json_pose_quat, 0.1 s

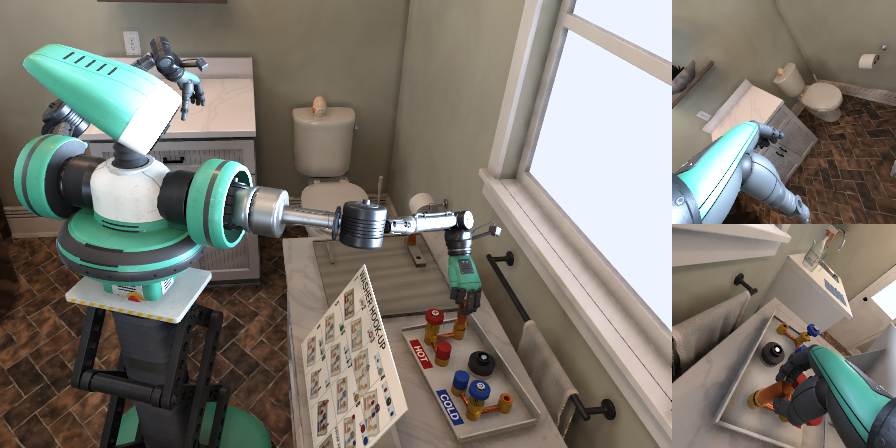R 198 -777 929, -1 -1 -100, -92 -39 1, 18, tips 12 28 124, 23 63 124, 6 60 126, -10 43 56, -22 42 51. L 489 84 1237, 0 0 -100, -100 0 0, 96, tips 15 12 123, 21 -106 124, 4 -106 125, -13 -107 122, -28 -104 102. Base. Camera -918 -646 1884, 81 16 -56, 22 -97 4
{"right": {"position": [0.198, -0.777, 0.929], "rotation": [0.007, 0.835, -0.551, 0.001], "gripper": 0.018, "thumb": [0.012, 0.028, 0.124], "index": [0.023, 0.063, 0.124], "middle": [0.006, 0.060, 0.126], "ring": [-0.010, 0.043, 0.056], "little": [-0.022, 0.042, 0.051]}, "left": {"position": [0.489, 0.084, 1.237], "rotation": [0.001, 0.707, -0.707, 0.001], "gripper": 0.096, "thumb": [0.015, 0.012, 0.123], "index": [0.021, -0.106, 0.124], "middle": [0.004, -0.106, 0.125], "ring": [-0.013, -0.107, 0.122], "little": [-0.028, -0.104, 0.102]}, "base": [0.000, 0.000, 0.000]}

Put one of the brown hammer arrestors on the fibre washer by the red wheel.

{"right": {"position": [0.199, -0.776, 0.927], "rotation": [0.004, 0.750, -0.662, -0.004], "gripper": 0.003, "thumb": [0.017, 0.039, 0.121], "index": [0.022, 0.059, 0.123], "middle": [0.006, 0.053, 0.123], "ring": [-0.011, 0.043, 0.056], "little": [-0.021, 0.041, 0.051]}, "left": {"position": [0.490, 0.083, 1.237], "rotation": [0.001, 0.707, -0.707, 0.000]}}
